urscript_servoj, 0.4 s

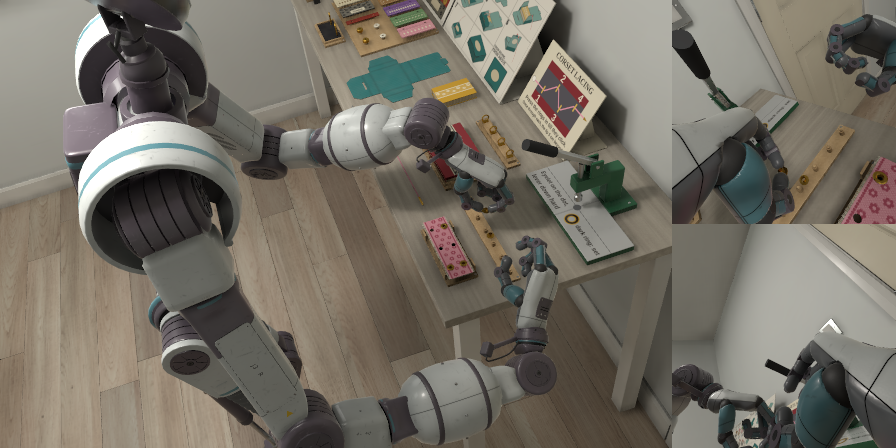R joints 16 21 -10 77 144 -65 -62, 602 -140 125, 0 100 -2, 70 1 71, 11, tips 24 36 134, 26 80 136, 9 55 92. L joints 27 21 -30 110 26 -76 13, 609 32 73, -5 -9 -100, -90 44 1, 0, tips 25 -49 132, 26 -79 135, 9 -56 79. Torso joints 557. Base. Camera 189 -1028 1293, 6 69 -72, 95 -26 -17
servoj([0.2877, 0.3742, -0.1697, 1.3484, 2.5191, -1.1407, -1.0820]) # right
rq_move(232) # right
set_thumb([0.024, 0.036, 0.134]) # right
set_index([0.026, 0.080, 0.136]) # right
set_middle([0.009, 0.055, 0.092]) # right
servoj([0.4793, 0.3580, -0.5256, 1.9152, 0.4603, -1.3312, 0.2303]) # left
rq_move(255) # left
set_thumb([0.025, -0.049, 0.132]) # left
set_index([0.026, -0.079, 0.135]) # left
set_middle([0.009, -0.056, 0.079]) # left
set_torso([0.557])
set_base([0.000, 0.000, 0.0000])

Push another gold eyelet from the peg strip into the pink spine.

set_middle([0.009, 0.054, 0.092]) # right
servoj([0.4535, 0.2828, -0.4300, 1.9567, 0.5443, -1.4322, 0.4153]) # left
set_thumb([0.025, -0.053, 0.131]) # left
set_index([0.027, -0.074, 0.133]) # left
set_middle([0.009, -0.056, 0.078]) # left
set_base([0.000, 0.000, -0.0004])
